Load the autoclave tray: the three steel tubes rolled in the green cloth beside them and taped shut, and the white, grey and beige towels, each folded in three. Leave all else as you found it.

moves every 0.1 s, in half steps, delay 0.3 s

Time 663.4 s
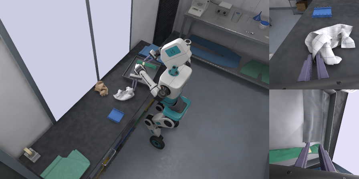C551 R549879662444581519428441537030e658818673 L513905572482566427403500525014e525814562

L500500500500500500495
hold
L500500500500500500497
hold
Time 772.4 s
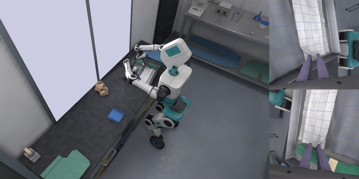C551 R557899663551581472425558531016e591826657 L530898606555581480573442463016e507831546

R482476509503500507500 L482474509503500507500
R486472508505500507504 L487472506505500509503
R493468505506500511500 L493470503506500513500
R498466502509502518507 L498466500507498517507
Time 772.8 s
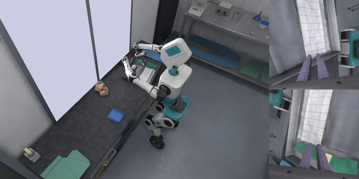C551 R551894666548584473423555532016e586826652 L525893608552583481575445462016e509828549

R500462500512502524500 L500460500510498524500
R500458500513502529503 L500458500514498527510e486438461
R500458500513502529500e582440528 L500460498514498527500
R502462498512502526504 L502464498514498527504
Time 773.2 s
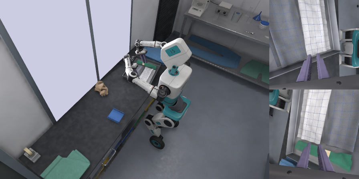C551 R550887666539590478418544535023e593817657 L523886609542590486581456461021e507821545

R500470498508502522500 L500470500510500522500
R500480498506500515500 L500480500506500513500
L500490500503500505500
R500498500500500502500
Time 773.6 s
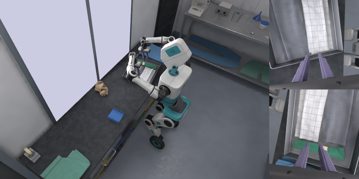C551 R550878666518597487411522540030e610804664 L524878608522597496588478458030e505808537

L500500500500500500500
hold
hold
L484496489502494502500
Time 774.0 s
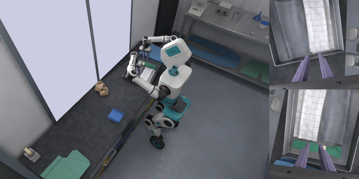C551 R550877666513598489410517540030e615802666 L524876608518598498589483458030e505805535

L468492474505488505500
L455488464509486506500
L450486459509484506497
L445484456509482506500e482484426
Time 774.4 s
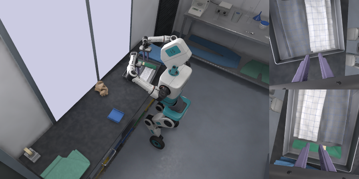C551 R550877666513598488410517540030e616802666 L521875607517599499591484461030e504804534

L439484451509480506500e485484422
L437484451511478508500
L438486449511478508500
L438490449511480506500
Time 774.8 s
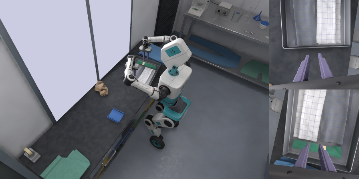C551 R550877666514598488410517540030e615802666 L510872597512599509595491472027e500802519

L439494451513478506500
L441498451513478506500e502508419
L442504449515478505500e506514418
L438510447518476503500e507528410
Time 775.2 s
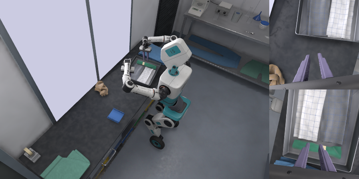C551 R550877666513598488410517540030e615802666 L497870586504598519599498487027e497801500

L436514445522476502500e512538407
L438518445522476502500e518542408
L440522447524476502500e523546413
L440524449524476502500
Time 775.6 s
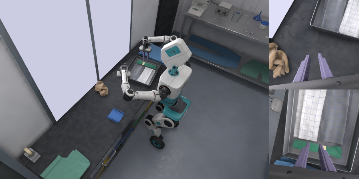C551 R550877666514598488410517540030e615802666 L484871575496595532600502505027e498806482

L441524453522476502500
L448524459520480501500
L451524465518482503500
L454528472515482505500
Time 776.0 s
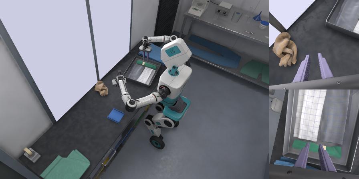C551 R550877666513598488410517540030e615802666 L470875563487587547597501524027e504815462

L455532476513484506500
L457538478513486506500
L459542481513486506500
L462542483511486506500
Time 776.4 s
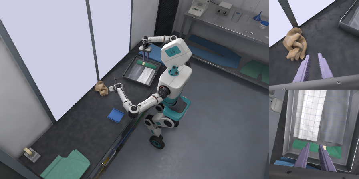C551 R550877666513598488410517540030e615802666 L460881556478580556593500537027e509823452

L466538486509488506500
L471530489510492504500
L479522492508494503500
L489512496
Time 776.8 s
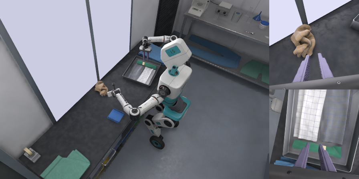C551 R550877666513598488410517540030e615802666 L452889552470574560589500545027e512827449

hold
hold
hold
L499506504496494497500
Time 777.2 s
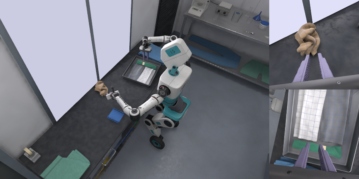C551 R550877666513598488410517540030e615802666 L448894550465571562587500549027e512828448

L498510510493488495500
L496512513491484494500
L493512515489480492500e476482532
L493514515489480492500e473478540
L491512515489482494500e475484538
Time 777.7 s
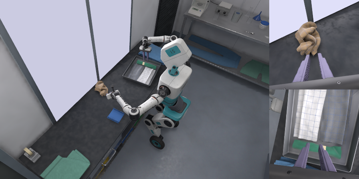C551 R550877666514598488410517540030e615802666 L447895551464573558585499553027e511827450

L494514513491486494500
L496514513494490497500
L494514511
L492514509
